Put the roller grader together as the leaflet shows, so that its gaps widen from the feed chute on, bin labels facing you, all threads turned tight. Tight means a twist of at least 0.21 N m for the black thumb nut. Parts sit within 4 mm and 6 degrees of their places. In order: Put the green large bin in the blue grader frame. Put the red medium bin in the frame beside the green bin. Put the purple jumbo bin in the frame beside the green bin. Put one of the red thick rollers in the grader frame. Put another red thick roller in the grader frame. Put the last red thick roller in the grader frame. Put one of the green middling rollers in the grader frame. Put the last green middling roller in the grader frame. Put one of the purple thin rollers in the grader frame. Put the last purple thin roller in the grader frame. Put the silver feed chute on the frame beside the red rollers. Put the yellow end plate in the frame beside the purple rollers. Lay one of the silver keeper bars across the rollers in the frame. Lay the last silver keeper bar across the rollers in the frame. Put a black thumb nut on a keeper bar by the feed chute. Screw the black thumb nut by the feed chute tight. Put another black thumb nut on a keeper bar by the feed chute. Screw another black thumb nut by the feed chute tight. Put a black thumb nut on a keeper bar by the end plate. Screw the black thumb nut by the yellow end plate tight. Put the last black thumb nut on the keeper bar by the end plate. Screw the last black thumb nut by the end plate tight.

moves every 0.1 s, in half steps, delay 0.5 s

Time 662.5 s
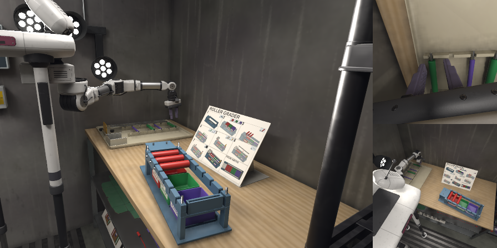C516 R480612670511599507419513443033e391554629

hold
hold
R506518503502500500500
R510536503
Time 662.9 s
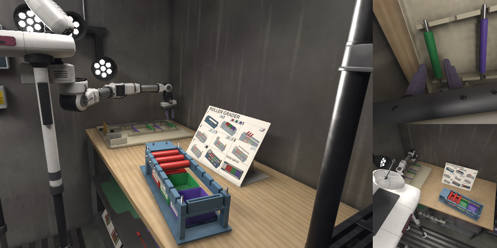C516 R474616685513599506413514452033e393558629

R510546501502500500500
R508542501
R506534503
R504530502
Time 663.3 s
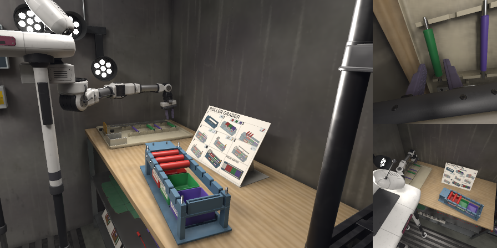C516 R474617685513599507413514452033e393558629

R504528502
R504526502
R502518500
hold
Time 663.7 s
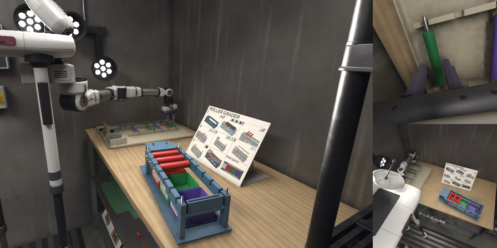C516 R476626686513599508413515452033e396563628

hold
R500498500500500500467
hold
hold
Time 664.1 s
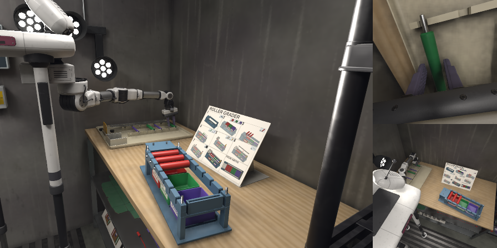C516 R477631686513599508413515452033e398565627

hold
hold
hold
hold
hold
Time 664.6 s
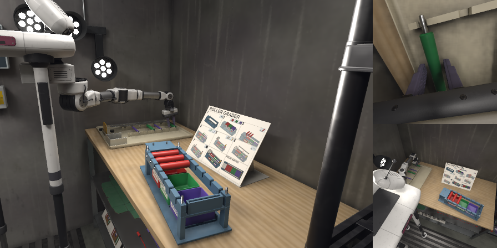C516 R477631686513599508413515452023e398565627

R500462500
R502424496
R508408483500498500500
R513420465500494500500
R521432442500488500500
R527440422500482500500
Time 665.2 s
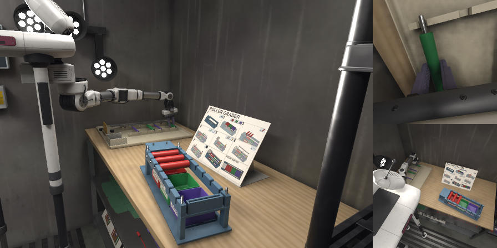C516 R477629686513599508413515452021e397564627

R532444409500480500500
R533446405500480500500
R535446405500480500500
R535446405498480500500
